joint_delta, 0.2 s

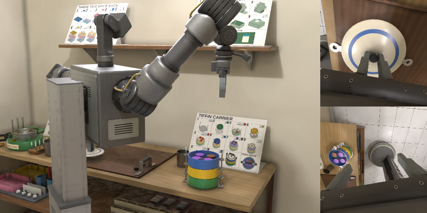R joints 151 34 -121 118 -74 46 -154, 413 -262 516, 0 0 -100, -64 -77 0, 110. L joints 77 102 -121 102 -47 -6 -154, 182 655 69, 0 0 -100, 87 49 0, 20. Torso joints 813. Camera -431 -1314 715, 47 86 -19, 88 -48 0

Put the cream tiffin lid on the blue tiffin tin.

R499499499498500500499500 L501487567582421464529480
